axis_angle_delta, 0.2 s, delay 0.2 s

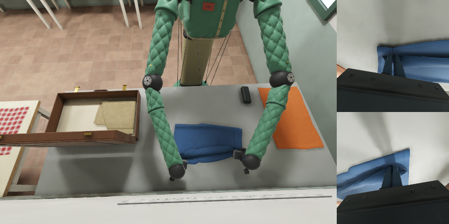R 923 -238 834, -44 8 -89, -18 -98 0, 4. L 888 157 832, -44 8 -90, -18 -98 0, 7. Base. Camera 1096 -283 1894, -44 -1 -90, 2 100 -2

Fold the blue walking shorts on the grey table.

right position: 0.5 -0.2 -0.3; rotation: -0.01 1.00 0.01 0.4; gripper: 0.0
left position: 0.3 0.0 -0.1; rotation: 0.13 0.98 -0.14 0.5; gripper: 0.6
base: 0.0 0.0 0.0
